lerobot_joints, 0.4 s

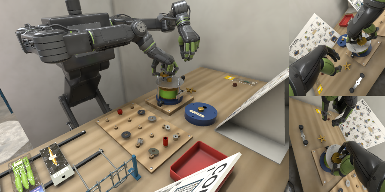R joints 92 3 -90 91 -117 66 -126, 462 156 116, 0 0 -100, 77 64 0, 22, tips 17 21 107, 17 71 108, 6 45 63, -10 42 56, -22 42 51. L joints 74 71 -56 114 82 -73 17, 466 292 172, -1 0 -100, -91 42 1, 20, tips 15 -29 124, 24 -64 125, 6 -64 125, -10 -40 66, -21 -39 60. Torso joints 360. Base. Camera 920 -343 408, -67 55 -49, 66 75 -7
{"right_j1.pos": 92.3, "right_j2.pos": 3.2, "right_j3.pos": -90.0, "right_j4.pos": 90.9, "right_j5.pos": -116.9, "right_j6.pos": 66.1, "right_j7.pos": -125.8, "right_grip.pos": 23, "right_thumb_x.pos": 17.1, "right_thumb_y.pos": 21.2, "right_thumb_z.pos": 106.8, "right_index_x.pos": 17.2, "right_index_y.pos": 71.1, "right_index_z.pos": 107.7, "right_middle_x.pos": 6.4, "right_middle_y.pos": 44.6, "right_middle_z.pos": 62.9, "right_ring_x.pos": -10.5, "right_ring_y.pos": 42.2, "right_ring_z.pos": 56.2, "right_little_x.pos": -22.0, "right_little_y.pos": 41.6, "right_little_z.pos": 50.9, "left_j1.pos": 73.6, "left_j2.pos": 71.5, "left_j3.pos": -56.5, "left_j4.pos": 113.9, "left_j5.pos": 82.2, "left_j6.pos": -73.3, "left_j7.pos": 16.5, "left_grip.pos": 21, "left_thumb_x.pos": 15.1, "left_thumb_y.pos": -29.4, "left_thumb_z.pos": 124.1, "left_index_x.pos": 23.6, "left_index_y.pos": -64.4, "left_index_z.pos": 125.3, "left_middle_x.pos": 6.3, "left_middle_y.pos": -64.3, "left_middle_z.pos": 125.1, "left_ring_x.pos": -9.9, "left_ring_y.pos": -40.4, "left_ring_z.pos": 65.9, "left_little_x.pos": -21.1, "left_little_y.pos": -38.8, "left_little_z.pos": 59.8, "t1.pos": 360.3, "forward.pos": 0.0, "left.pos": 0.0, "turn_left.pos": 0.0}

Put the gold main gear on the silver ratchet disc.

{"right_j1.pos": 90.8, "right_j2.pos": 3.1, "right_j3.pos": -91.3, "right_j4.pos": 90.8, "right_j5.pos": -118.7, "right_j6.pos": 64.9, "right_j7.pos": -124.9, "right_grip.pos": 7, "right_thumb_x.pos": 17.2, "right_thumb_y.pos": 26.6, "right_thumb_z.pos": 105.4, "right_index_x.pos": 17.8, "right_index_y.pos": 65.6, "right_index_z.pos": 106.3, "right_middle_x.pos": 6.4, "right_middle_y.pos": 44.6, "right_middle_z.pos": 62.8, "right_ring_x.pos": -10.7, "right_ring_y.pos": 42.4, "right_ring_z.pos": 56.0, "right_little_x.pos": -21.6, "right_little_y.pos": 41.6, "right_little_z.pos": 50.8, "left_j1.pos": 73.6, "left_j2.pos": 71.5, "left_j3.pos": -56.5, "left_j4.pos": 113.8, "left_j5.pos": 82.2, "left_j6.pos": -73.2, "left_j7.pos": 16.5, "left_grip.pos": 21, "left_thumb_x.pos": 14.3, "left_thumb_y.pos": -28.9, "left_thumb_z.pos": 124.0, "left_index_x.pos": 23.6, "left_index_y.pos": -64.3, "left_index_z.pos": 125.3, "left_middle_x.pos": 6.3, "left_middle_y.pos": -64.7, "left_middle_z.pos": 125.5, "left_ring_x.pos": -9.9, "left_ring_y.pos": -40.5, "left_ring_z.pos": 65.4, "left_little_x.pos": -20.8, "left_little_y.pos": -38.7, "left_little_z.pos": 59.8, "t1.pos": 360.3, "forward.pos": 0.0, "left.pos": 0.2, "turn_left.pos": 0.0}
